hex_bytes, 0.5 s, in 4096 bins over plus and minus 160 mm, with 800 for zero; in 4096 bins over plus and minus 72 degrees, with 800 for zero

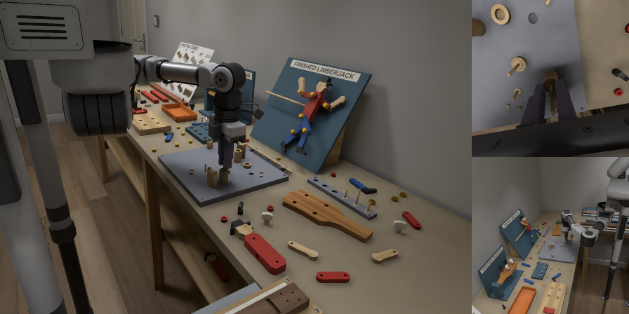R -9 363 735, 0 100 0, 54 0 -84, 16. Base. Camera 440, 2 43 90, 100 -5 0

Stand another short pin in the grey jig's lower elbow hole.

ADDA706557FF80179DD9D800800800
